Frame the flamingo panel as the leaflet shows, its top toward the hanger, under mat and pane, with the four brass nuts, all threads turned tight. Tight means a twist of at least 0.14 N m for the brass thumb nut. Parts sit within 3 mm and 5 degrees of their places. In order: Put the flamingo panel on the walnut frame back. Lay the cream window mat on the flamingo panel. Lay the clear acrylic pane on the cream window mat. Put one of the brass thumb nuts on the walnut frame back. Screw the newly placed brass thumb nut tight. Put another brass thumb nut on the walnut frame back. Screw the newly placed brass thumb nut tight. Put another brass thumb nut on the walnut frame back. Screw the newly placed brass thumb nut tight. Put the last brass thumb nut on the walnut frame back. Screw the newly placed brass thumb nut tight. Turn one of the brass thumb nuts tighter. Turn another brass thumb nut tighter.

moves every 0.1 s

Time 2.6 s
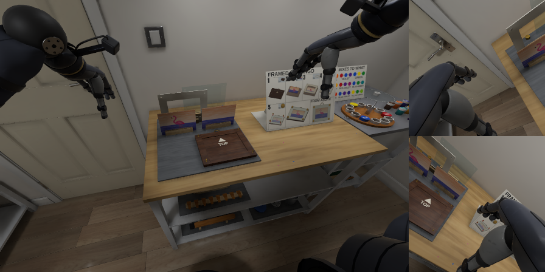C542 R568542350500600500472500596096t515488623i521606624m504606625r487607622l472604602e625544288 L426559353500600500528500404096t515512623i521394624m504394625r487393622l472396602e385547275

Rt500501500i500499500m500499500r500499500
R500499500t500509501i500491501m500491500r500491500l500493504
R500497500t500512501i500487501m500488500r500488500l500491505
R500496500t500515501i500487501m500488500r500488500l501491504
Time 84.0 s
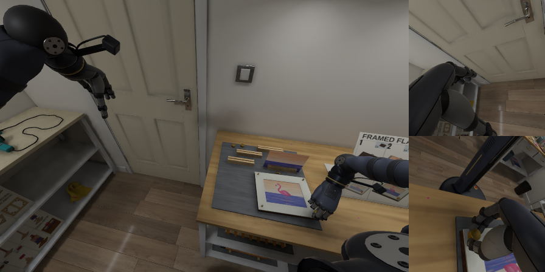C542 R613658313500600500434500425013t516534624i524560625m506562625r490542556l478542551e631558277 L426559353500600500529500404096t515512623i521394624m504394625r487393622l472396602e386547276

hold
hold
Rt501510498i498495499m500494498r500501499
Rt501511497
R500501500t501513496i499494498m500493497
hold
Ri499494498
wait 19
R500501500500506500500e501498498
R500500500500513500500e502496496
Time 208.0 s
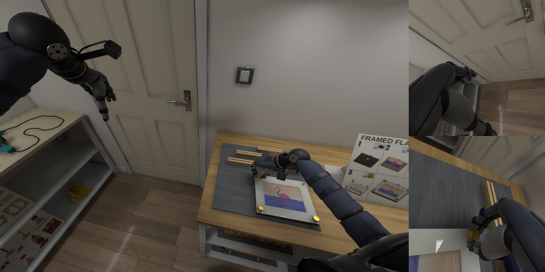C542 R567659358501600500432501574014t515532624i524560625m507561625r490543556l478542551e608614267 L426561353500600500529500404096t515512623i521394624m504394625r487393622l472396602e386550276

R500500500500555500500e466532475
R500500501500555500500
R500500500500555500500
R500500500500555499500
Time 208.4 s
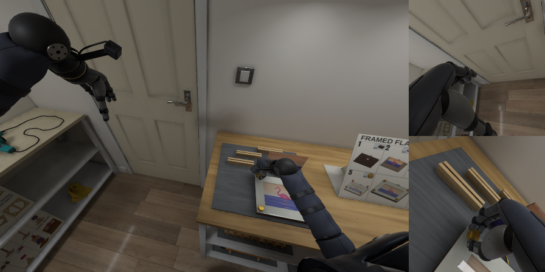C542 R567659358499600500507500600014t515532624i524560625m507562625r490543556l478542551e590628259 L426561353500600500529500404096t515512623i521394624m504394625r487393622l472396602e386550276

R499500500500556499500
R499500500499555499500e439515522
R498500500499555500500e458504532
R499500500499555500500e471496539
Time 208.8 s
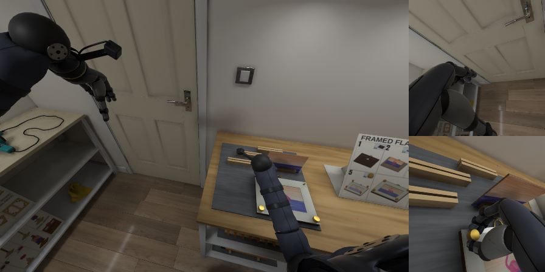C542 R567659358499600501578500562014t515532624i524560625m507562625r490543556l478542551e567634267 L426561353500600500529500404096t515512623i521394624m504394625r487393622l472396602e386550276

R499500500499555499500
R499499500498551499500e462491539
R498499499499532500500
hold
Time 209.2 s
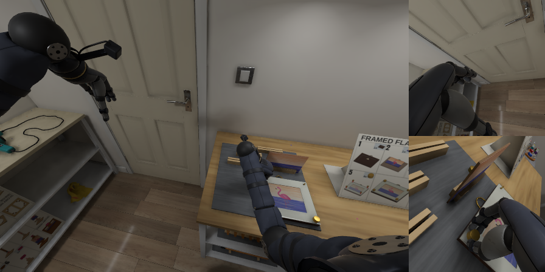C542 R567659358500600500600500499014t515532624i524560625m507562625r490543556l478542551e554631280 L426561353500600500529500404096t515512623i521394624m504394625r487393622l472396602e386550275

hold
R500499500499500500500t501512497i499495499m499493498
Rt501513495i499494498
Rt501514495m499492497
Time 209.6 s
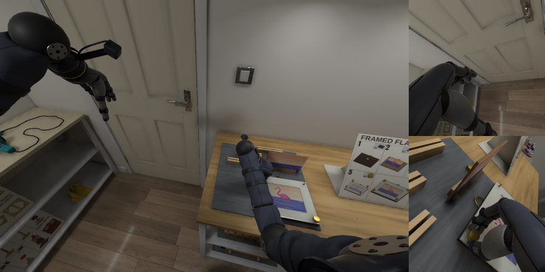C542 R567659358500600499600500497014t515532624i524560626m506562625r490543556l478542551e553631282 L426561353500600500529500404096t515512623i521394624m504394625r487393622l472396602e385550276

Rt501510497i499496499m500494498
hold
hold
R500499500
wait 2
R500499500501498500500t501505499i499498499m500497499
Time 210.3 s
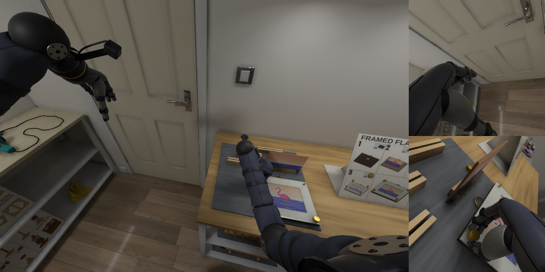C542 R567659358500600500600500498015t515532624i524561626m507562626r490543556l478542551e553631281 L426561353500600500529500404096t515512623i521394624m504394625r487393622l472396602e386550276

R500499499500495500500t501500500i500499500m500499500
R500499499500486500500t500499500i500502500m500502500
R500500500500475500500t500498500i500503500m500503500
R500500500500461500500t499497500i500504500m500504500
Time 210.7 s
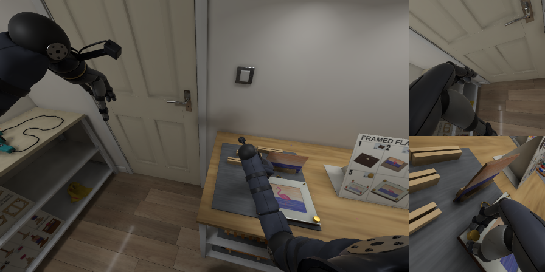C542 R567659358500600499597500526020t515529624i524563626m507564626r490543556l478542551e558633277 L426561353500600500529500404096t515512623i521394624m504394625r487393622l472396602e386550276

R501500499500450500500t500493500i500508500m500507500r500499502l500499501e547503467
R501500499500445501500t500495500i500506500r501496503l501497503
R500500499500444501500m500503500r500499505l501498505e561489471
R500500500501444501500r500499504
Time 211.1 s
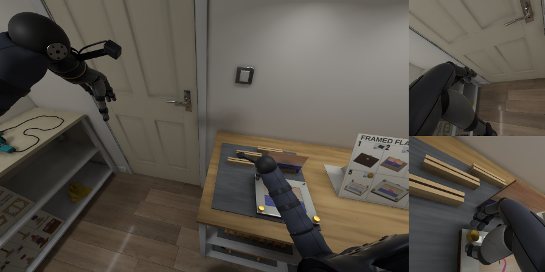C542 R567659358501600499547500588031t515524624i524570626m507570626r490541560l479539555e579631264 L426561353500600500529500404096t515512623i521394624m504394625r487393622l472396602e385550276

R500500500500444501500r500501505l500500502
R500500499500444501500l500500502
R500499500500444501500r500500502
R501500500500447502500r500500502l501500502
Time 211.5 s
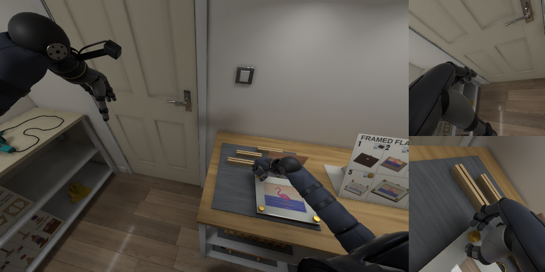C542 R567659358502600499466501594031t515524624i524570626m507570626r490541564l478539557e605617263 L426561353500600500529500404096t515512623i521394624m504394625r487393622l472396602e385550276

R501500500500450502500
R501499501501452502500l500500502
R501498501500453501500r500499501
R501499501500452501500l500500501e496488534
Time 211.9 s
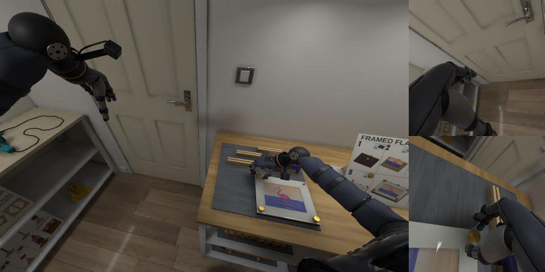C542 R567659358501600500413501549031t515524624i524570626m507570626r490541566l478539559e615603273 L426561353500600500529500404096t515512623i521394624m504394625r487393622l472396602e385550276

R501499501500449501500
R501499501500446501500
R500499501499444501500
R500499501499444500500
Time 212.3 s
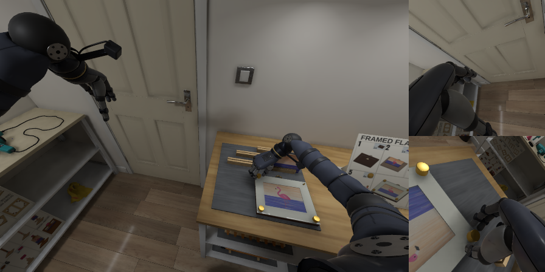C542 R567659358500600501404500470031t515524624i524570626m507570626r490540566l479539559e607602291 L426561353500600500529500404096t515512623i521394624m504394625r487393622l472396602e385550276

R499499500499444500500
R499499500499452500500
R500498500499473499500
hold
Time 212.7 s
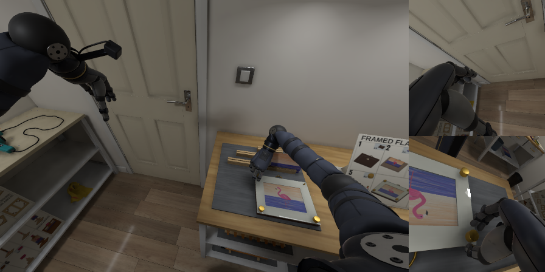C542 R567659358500600500434500425031t515524624i524570626m507570626r490540566l479539559e596599304 L426561353500600500529500404096t515512623i521394624m504394625r487393622l472396602e386550276

hold
hold
hold
hold
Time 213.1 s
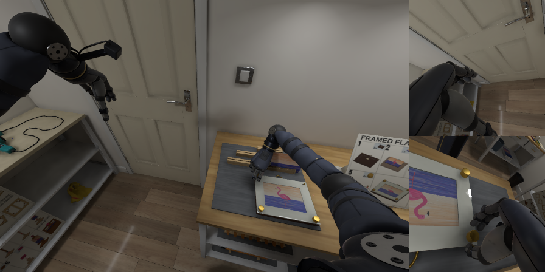C542 R567659358500600500434500425031t515524624i524570626m507570626r490540566l479539559e596599305 L426561353500600500529500404096t515512623i521394624m504394625r487393622l472396602e385550276

R499501500
R499501500
hold
hold
Rt500503500i499496500m500496500
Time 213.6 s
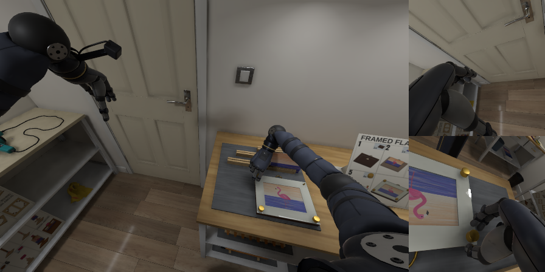C542 R567659358500600500434500425031t515524624i524570626m507570626r490540566l479539559e595599305 L426561353500600500529500404096t515512623i521394624m504394625r487393622l472396602e385550276

R500500500t500505500i499493500m500494500
R501500500500501500500t500505500m500493500
Rt500505500i500493499m500493499
R501500500500501500500t500504500i500493499m500493499
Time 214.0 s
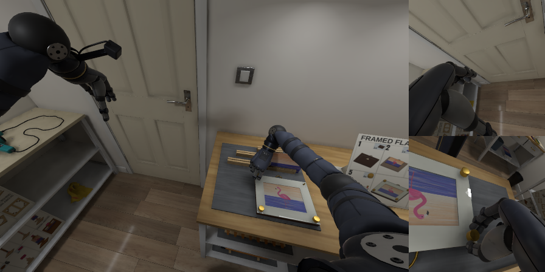C542 R567660358500600500433500426017t515529625i523562625m507562626r490540566l479539559e596599305 L426561353500600500529500404096t515512623i521394624m504394625r487393622l472396602e385550276

R501500500500501500500t500502500m500494500
R501500500500502500500t500503499i500499500m500498499
R501501500500504500500t501509497i499497498m499496497r500500498l500500498
R501501500500512500500t502515495i499494497m499494496r500500497l501500497
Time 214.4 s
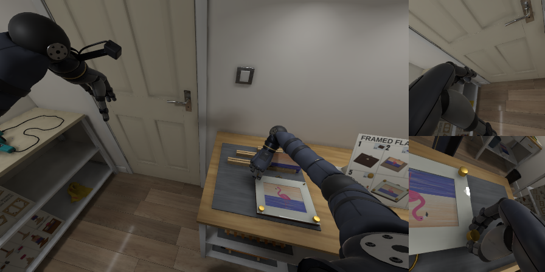C542 R567660358500600500429500429015t515530624i524560625m506561625r490540565l478539558e596600304 L426561353500600500529500404096t515512623i521394624m504394625r487393622l472396602e386550276

R501500500500521500500i499494498r500500497
R500500500501534500500m500493497r500500497l501501497
R500500500501545500500i499493498r500500497
R500499499500550500500r500500497l500500498
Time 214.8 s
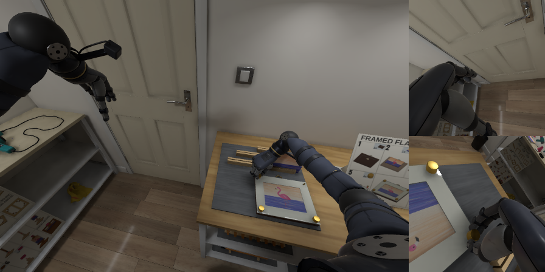C542 R567660358501600500403501477014t515531624i524560625m507561625r490540561l479540555e604602294 L426561353500600500529500404096t515512623i521394624m504394625r487393622l472396602e386550276

R501500500500551501500r500500497l500500498
R501500500501551501500e528495459
R500499500501551500500r500501497l500501498
R499500500500549500500e514501466
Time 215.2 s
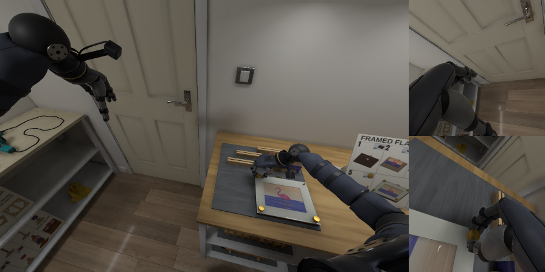C542 R567660358501600500414501550014t515531624i524560625m507561625r490541558l479540552e615601278 L426561353500600500529500404096t515512623i521394624m504394625r487393622l472396602e385550276

R499500500500548500500e495524464
R499499500501548500500r499501499l500501499e482535465
R500499500501549500500
R500500500500550499500e464539480
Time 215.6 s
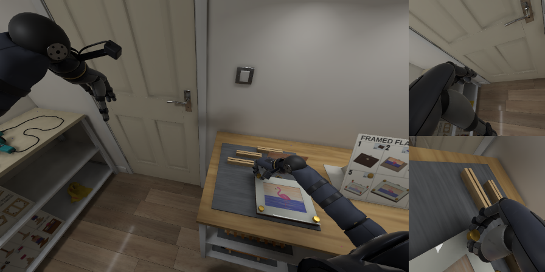C542 R567660358499600500468500595014t515531624i524559625m507561625r490542556l478541551e610612264 L426561353500600500529500404096t515512623i521394624m504394625r487393622l472396602e385550276

R500499500500551499500r500502499
R500499500500551499500
R500499500500551499500
R499499500500551499500
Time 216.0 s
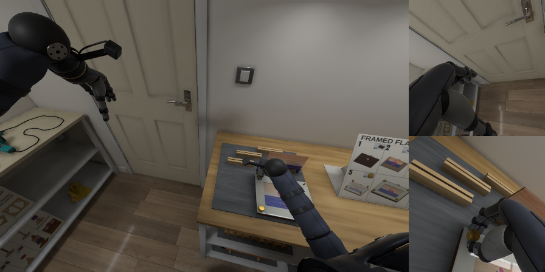C542 R567660358499600500542500591014t515531624i524559625m507561625r490543556l478541551e589628261 L426561353500600500529500404096t515512623i521394624m504394625r487393622l472396602e386550276

R499499500499552499500
R499499500499552499500
R499499500499551499500e454503533
R499499500499551499500
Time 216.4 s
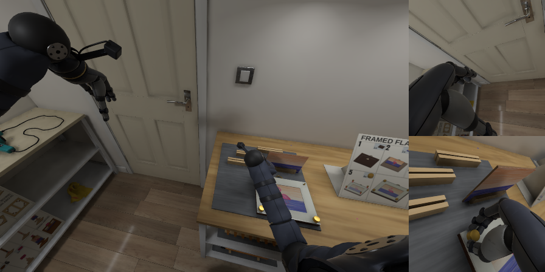C542 R568660358499600501593501537014t515531624i524559625m507560625r490543556l478541551e566633271 L426561353500600500529500404096t515512623i521394624m504394625r487393622l472396602e386550276

R499499500499549499500
R498499500499534499500e474492527
hold
R499499500499502500500
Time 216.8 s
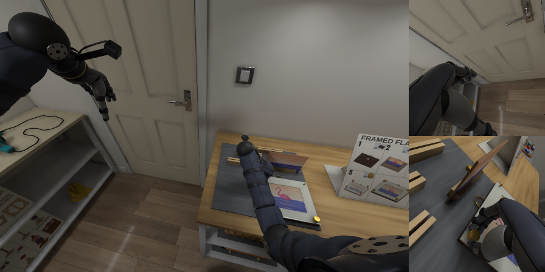C542 R567660358500600500600500498014t515531624i524559625m507561625r490543556l478541551e555631281 L426561353500600500529500404096t515512623i521394624m504394625r487393622l472396602e386550276

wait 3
R499498500
hold
hold
R499498500500498500500t502508498i499497499m500495498
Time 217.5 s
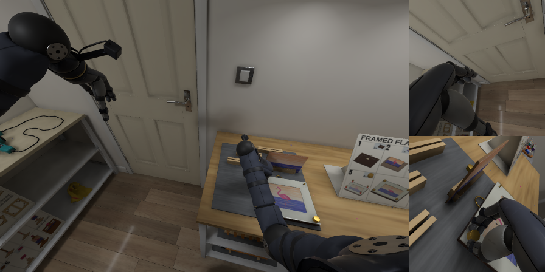C542 R567660358500600500600500498014t515531624i524559625m507561625r490543556l478541551e555631281 L426561353500600500529500404096t515512623i521394624m504394625r487393622l472396602e385550276

R499498500500495500500t500501500i500499500m500499500
R500498500500486500500t500499500i500501500m500501500
R500498500500475500500t500498500i500502500m500502500
R500499499500461500500t500497500i500503500m500503500
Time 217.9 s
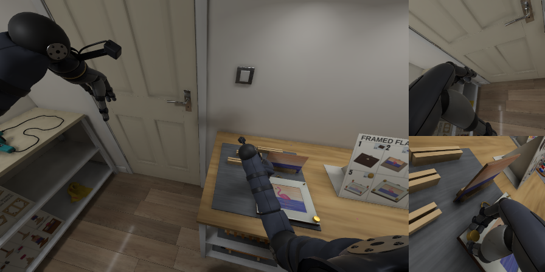C542 R567659358500600499596500526019t515529624i524562625m507563626r490543556l478541551e559632277 L426561353500600500529500404096t515512623i521394624m504394625r487393622l472396602e386550276

R500500499500450500500t500494500i500507500m500507500r500499501l500499501
R500500499500445501500t500496500i500507500m500507499r500499502l501498503e555496468
R500500499500444501500t500497500m500504499r500498506l501498505
R500500499500444501500r500499504
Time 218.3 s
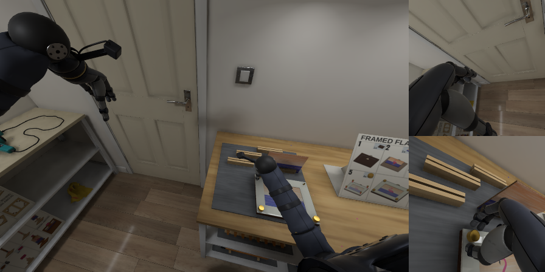C542 R567659358501600499547501588030t515524624i524569625m507570625r490541560l479539555e581631265 L426561353500600500529500404096t515512623i521394624m504394625r487393622l472396602e385550276

R500500500501444501500r500499506e564470486
R501500500501444501500r500499505l500500502
R501500499500445501500r500499503
R501500500500448501500r500500502l500500502
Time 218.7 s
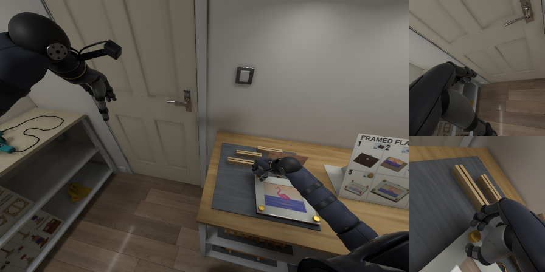C542 R566659358502600500466501594031t515524624i524569625m507570625r490540565l478539557e607615263 L426561353500600500529500404096t515512623i521394624m504394625r487393622l472396602e385550276

R502499501500452501500e532461521
R502499501500454502500l500500502
R501499501500454502500
R502499501500453501500
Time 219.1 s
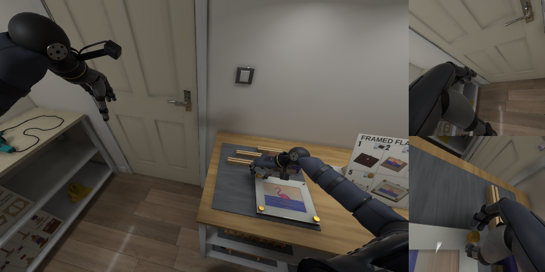C542 R567659358501600500414501550031t515524624i524569625m507570625r490540566l478539559e616602273 L426561353500600500529500404096t515512623i521394624m504394625r487393622l472396602e385550276

R502499501500449500500
R500500501499445501500
R499500501499444501500
R499499500499444500500e470493547
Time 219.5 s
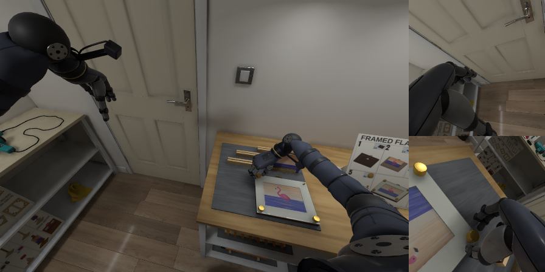C542 R566660358500600501404500472031t515524624i524569625m507570625r490540566l478539560e607602290 L426561353500600500529500404096t515512623i521394624m504394625r487393622l472396602e385550276

R500499500499444499500
R501498500499451500500
R500498500499472500500
R501499500500491499500
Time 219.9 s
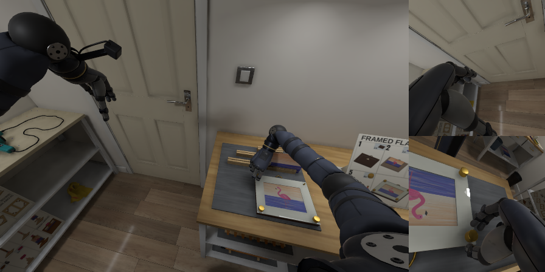C542 R567659358499600500434500425031t515524624i524569625m507570625r490540566l478539560e597599304 L426561353500600500529500404096t515512623i521394624m504394625r487393622l472396602e386550276

hold
hold
hold
hold
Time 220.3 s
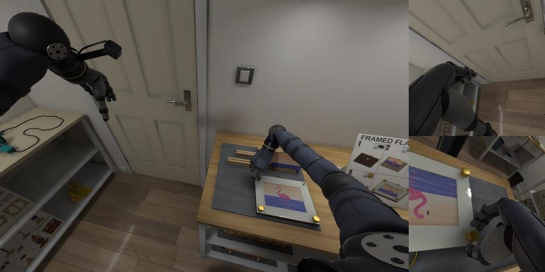C542 R567659358500600501434500425031t515524624i524569625m507570625r490540566l478539560e596599305 L426561353500600500529500404096t515512623i521394624m504394625r487393622l472396602e385550276

R500501500
hold
hold
Rt500501500i500499500m500499500
Rt500504500i500495500m500496500
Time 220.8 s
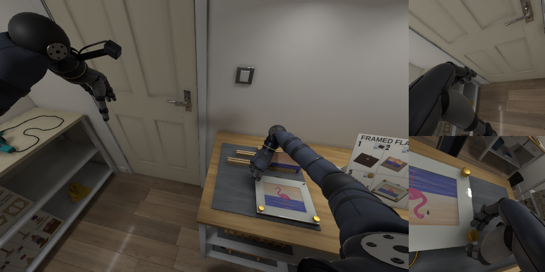C542 R567659358500600501434500425029t515524624i524569625m507569625r490540566l478539560e596599305 L426561353500600500529500404096t515512623i521394624m504394625r487393622l472396602e385550276

hold
R501500500500501500500t500504500i500495500m500496500
Rt500503500i500495500m500496500
R501501500500501500500t500503500i500495500m500496500
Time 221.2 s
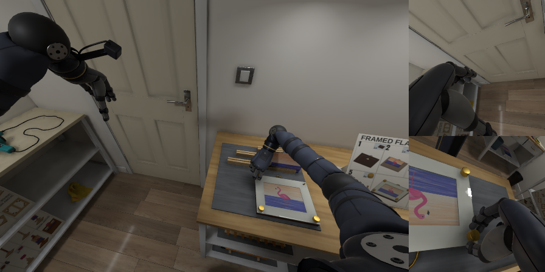C542 R567660358500600500433500426019t515529624i524562625m507564625r490540566l478539560e596599305 L426561353500600500529500404096t515512623i521394624m504394625r487393622l472396602e386550276

R500500500500502500500t500503500i499495500m500496500
R500500500500505500500t500504500i499500500m499500500
R500500500500512500500t500501500i499498500m499500500
R500500500500521500500t501507498i499496498m499497498r500500498l501500499
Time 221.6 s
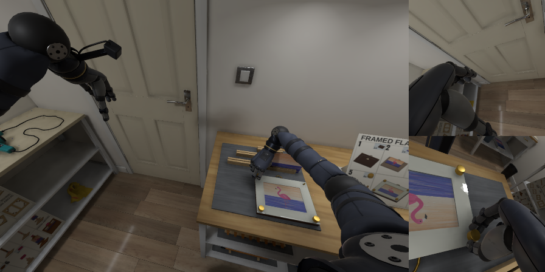C542 R567660358500600500424500435017t515531624i524561626m506563625r490540566l478539560e598599303 L426561353500600500529500404096t515512623i521394624m504394625r487393622l472396602e386550276

R500500500500534500500t501511496i499492497m500493497r500500497l501500497
R500500500500545500500t501513496r500500497
R500499500501549501500i499492498r500500497l501500497
R500499500501550501500r500500497e531497459
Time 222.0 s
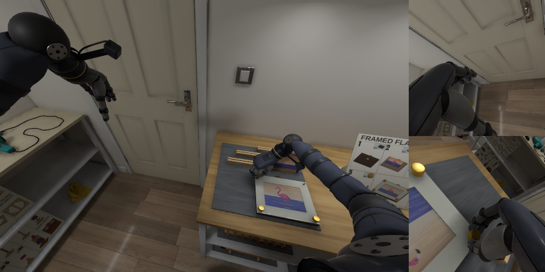C542 R567660358500600500400500496013t514532624i524559625m506562624r490540562l479539556e608601290 L426561353500600500529500404096t515512623i521394624m504394625r487393622l472396602e385550276

R500499500500551500500r500500497l501501498
R500499500500551500500t503512497r500500497l500500498
R499499500501548500500e513503465
R499499500501546500500r500501497l500500498e497522465
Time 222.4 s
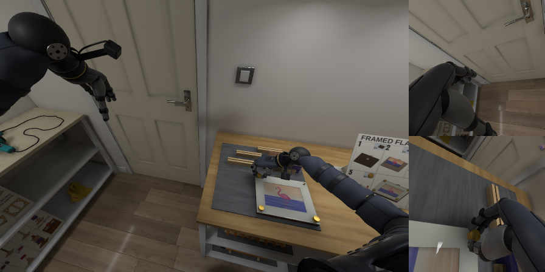C542 R567660358500600500423501564013t514532624i524559625m506561624r490540559l479539554e617600274 L426561353500600500529500404096t515512623i521394624m504394625r487393622l472396602e385550276

R499499500500547500500e487530468
R500499500500547500500
R499499500500547499500t503512496r499501499l500501499e469537479
R500499500500549499500
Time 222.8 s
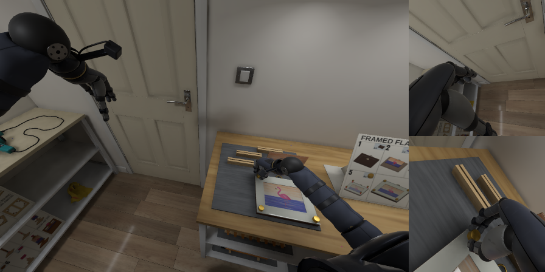C542 R567660358499600499482500598013t514532624i524559625m506562624r490541557l479540552e609614263 L426561353500600500529500404096t515512623i521394624m504394625r487393622l472396602e385550276

R500499500500551499500
R500499500500552499500r500501499l500501499
R499499500500552499500
R499499500499551499500
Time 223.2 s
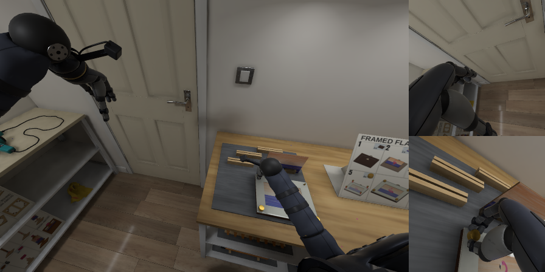C542 R568660358499600501555500583013t514532624i524559626m506562624r490542556l478541551e586629262 L426561353500600500529500404096t515512623i521394624m504394625r487393622l472396602e385550276

R499499500499551499500e445514527
R499499499499551499500
R498499499498551499500e455500536
R498499499498551499500t502510497i498494498m500496499r500501500
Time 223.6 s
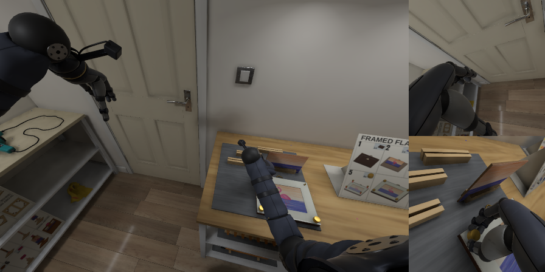C542 R568660358500600501597500522013t515532624i524559626m506561624r490542556l478541551e565633274 L426561353500600500529500404096t515512623i521394624m504394625r487393622l472396602e386550276

R498499500499538499500t503511497i498493498
R498498499499517500500t503510497i498494498
Rt503511496i498493497m500495498
Rt502510497
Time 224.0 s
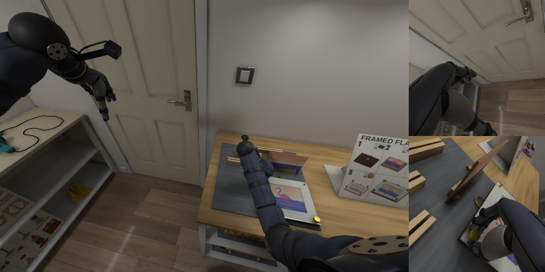C542 R567660358500600500600500498013t515532624i524559625m506561625r490543556l478541551e556631281 L426561353500600500529500404096t515512623i521394624m504394625r487393622l472396602e385550276

R499499500500500500500t502508498i499494498m500497499
hold
Rt501506499i499496499m500498500
R500498500500498500500t500502500i499499500m500499500
